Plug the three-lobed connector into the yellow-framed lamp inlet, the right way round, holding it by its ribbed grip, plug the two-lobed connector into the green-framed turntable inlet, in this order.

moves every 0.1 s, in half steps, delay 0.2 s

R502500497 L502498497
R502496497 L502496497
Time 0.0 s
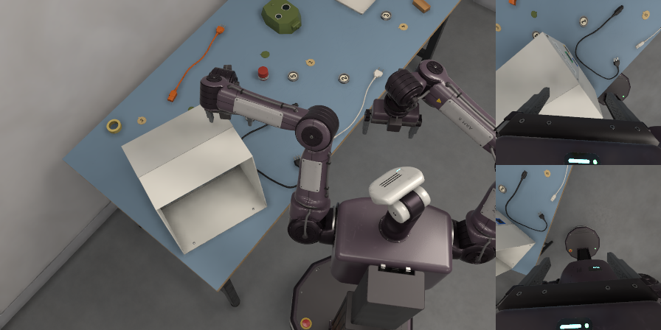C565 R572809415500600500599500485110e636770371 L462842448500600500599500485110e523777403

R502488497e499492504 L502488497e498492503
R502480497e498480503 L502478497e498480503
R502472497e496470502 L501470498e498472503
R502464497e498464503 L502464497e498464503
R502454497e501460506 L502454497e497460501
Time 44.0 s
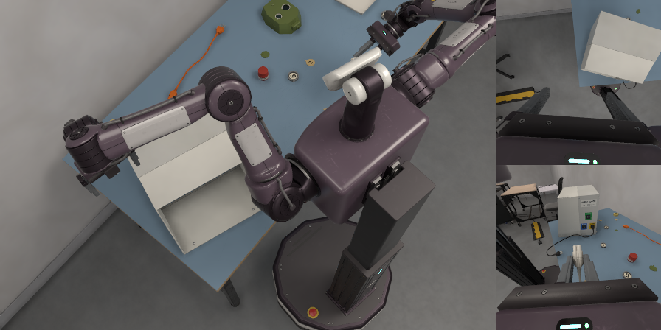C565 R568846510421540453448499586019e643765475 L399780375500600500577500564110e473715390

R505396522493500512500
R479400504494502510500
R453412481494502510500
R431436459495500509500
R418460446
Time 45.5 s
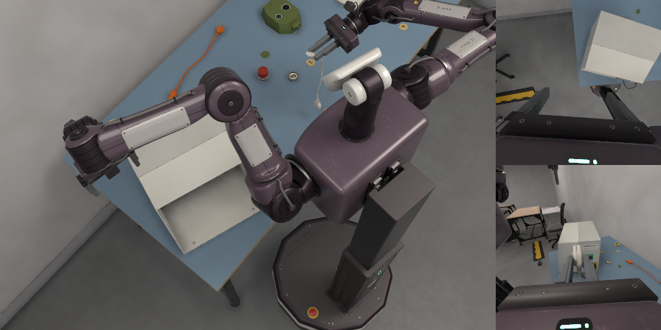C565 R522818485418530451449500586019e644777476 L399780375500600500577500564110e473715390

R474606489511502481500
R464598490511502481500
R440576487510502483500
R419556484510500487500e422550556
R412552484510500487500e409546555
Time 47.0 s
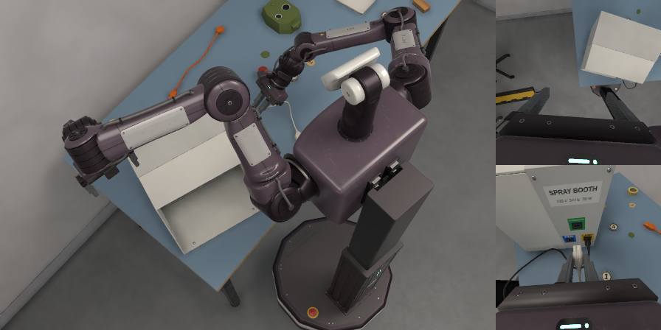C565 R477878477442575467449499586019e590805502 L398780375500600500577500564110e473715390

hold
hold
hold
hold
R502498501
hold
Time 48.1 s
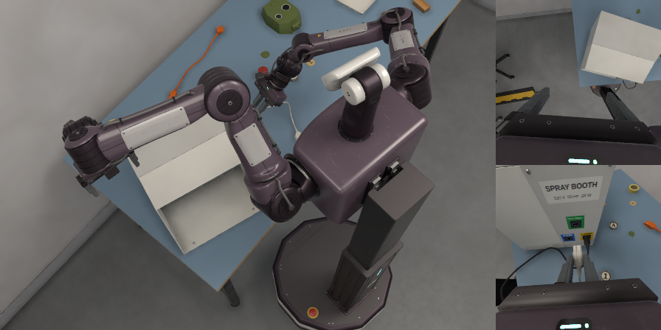C565 R477879477444577468450499586019e588804502 L399780375500600500577500564110e473715390

R458522473517502480500
R460518474512502484500
R468514476509502489500
R475506483507502492500
R482502487
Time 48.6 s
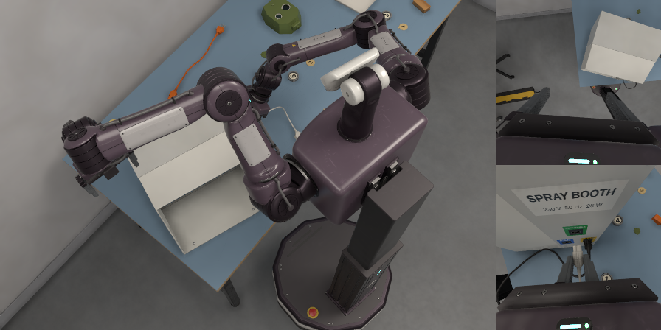C565 R465885470456588479451497587019e567805500 L398780375500600500577500564110e473715390

R492500493501500498500
hold
hold
hold
hold
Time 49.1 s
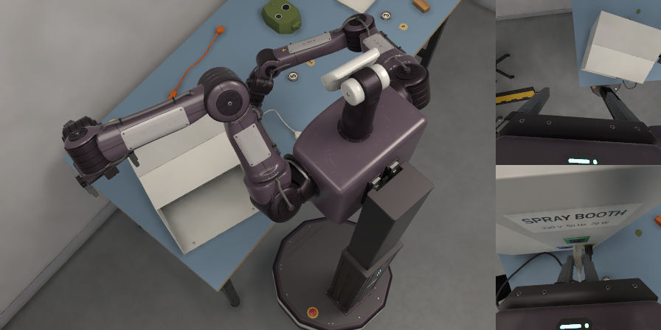C565 R463885468458589481451496587019e562805498 L398780375500600500577500564110e473715390

hold
hold
R504500500
hold
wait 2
R498498496
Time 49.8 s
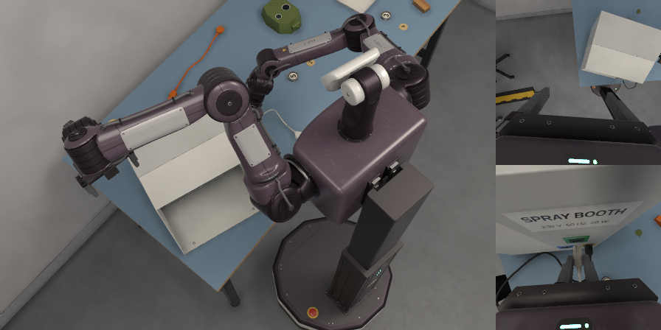C565 R463885468458589480451496587019e563805498 L398780375500600500577500564110e473715390

R491496495
R491496495
R494498494
R494498494
R496496495501500503500
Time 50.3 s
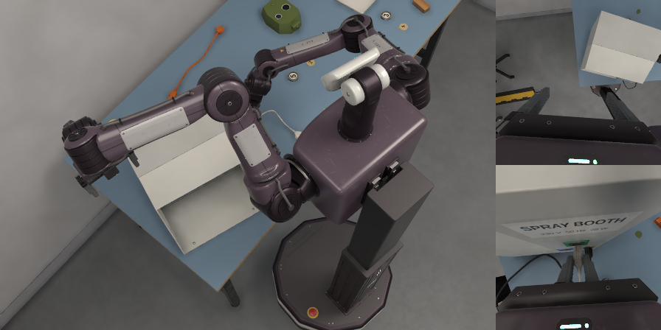C565 R461885467458589480451496587019e561806498 L398780375500600500577500564110e473715390

R493494496
R491494495498500503500
R491492492
R489492491500500504500
R486490492
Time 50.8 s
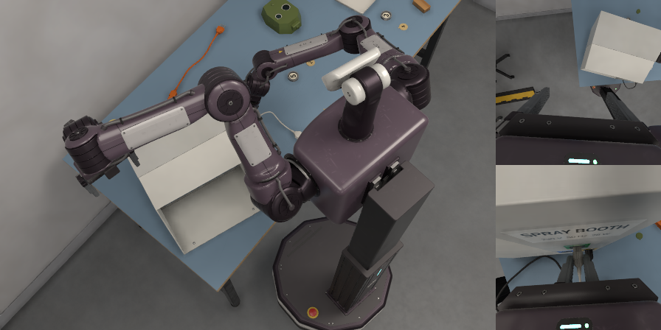C565 R460885467459589480451496587019e559806497 L399780375500600500577500564110e473715390

R486490492
R483490490497500505500
R481490489
R478490487
R476490486
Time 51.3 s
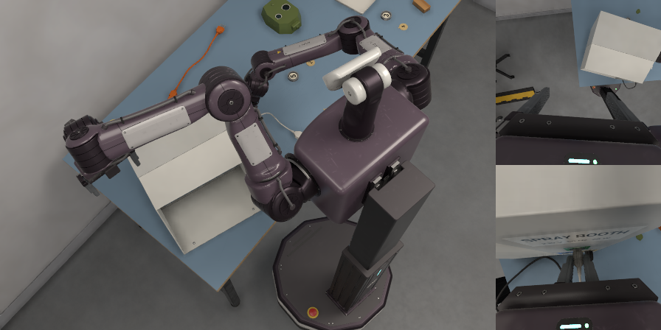C565 R459885466459589480451497587019e558806497 L399780375500600500577500564110e473715390

R474490485
R475490483
R477490484498500508500
hold
hold
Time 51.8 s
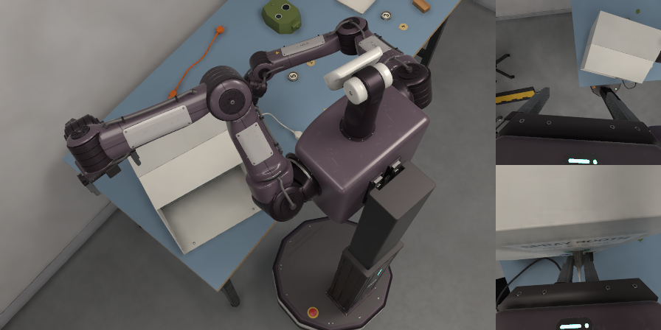C565 R458885466459589480451496587019e557806496 L400779376500600500577500564110e473715390

hold
R486492489499500506500e497494501
R494494494500500504500
R499496497501500503500
R504498500
R506500501500500500500
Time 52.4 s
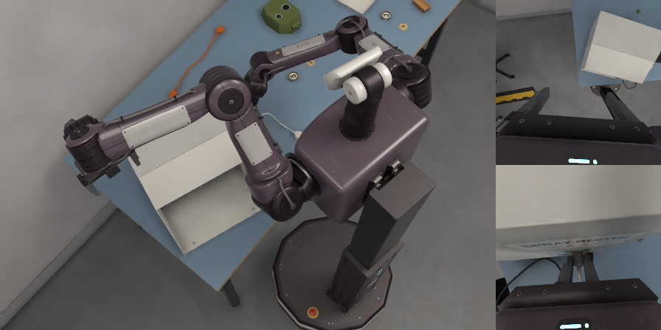C565 R458885466458589480451496587019e557805497 L399780375500600500577500564110e473715390

R510502503501500498500
hold
hold
hold
R511502504
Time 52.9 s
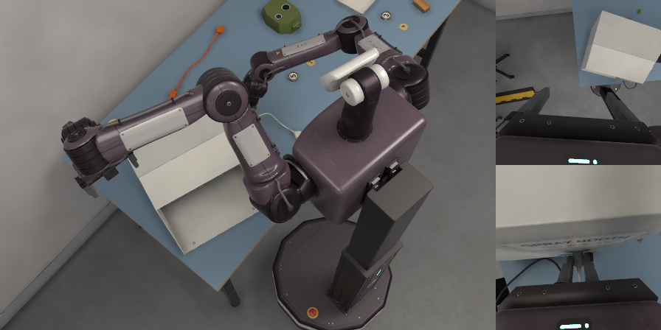C565 R458885466458589480451496587019e558805497 L398780374500600500577500564110e473715390

R511502504
hold
hold
R504498500500500500500
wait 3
R503498499
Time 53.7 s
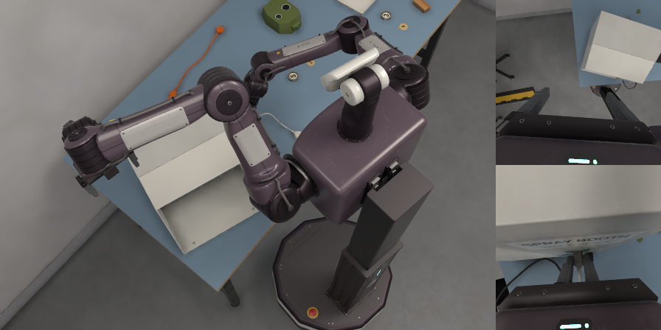C565 R458885466458588480451496587019e558805497 L399780375500600500577500564110e473715390

hold
hold
hold
R503498499499500502532
hold
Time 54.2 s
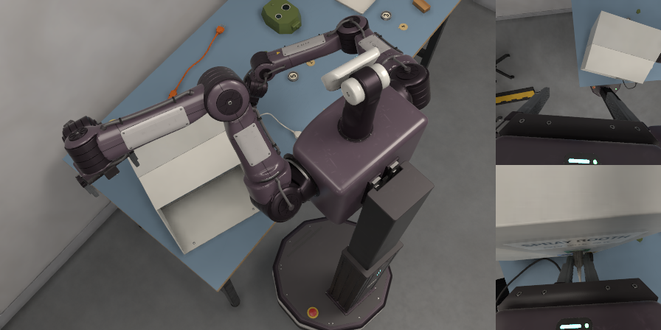C565 R458885466458589480451496587019e558805497 L399780375500600500577500564110e473715390

R503498499500500500500
hold
hold
hold
hold
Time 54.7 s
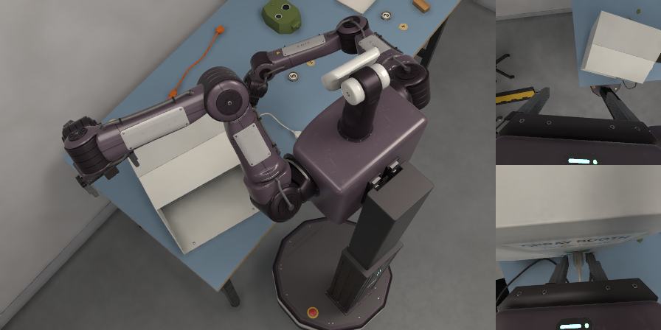C565 R458885466458588480451496587051e558805497 L398780375500600500577500564110e473715390

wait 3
R520480510501500498500
R537460520502500497500
R544446524
R548442524
R552438526
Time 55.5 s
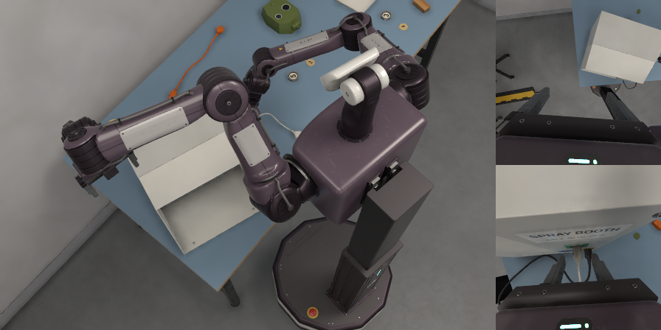C565 R463879469459589481451496587051e564801500 L398780375500600500577500564110e473715390

R553438528
R550442525
R545452522
R537460520e537474508
R530470516
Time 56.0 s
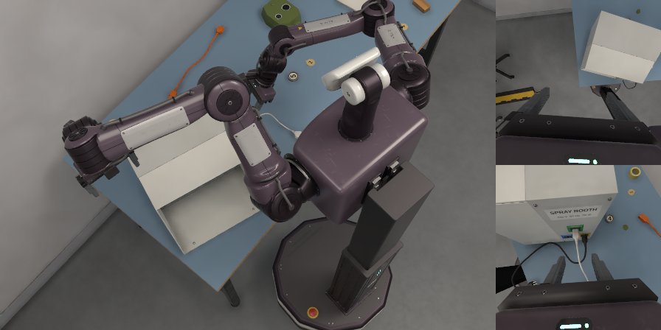C565 R476863476459589481451496587051e578794505 L399780375500600500577500564110e473715390

R516482508
hold
hold
hold
hold
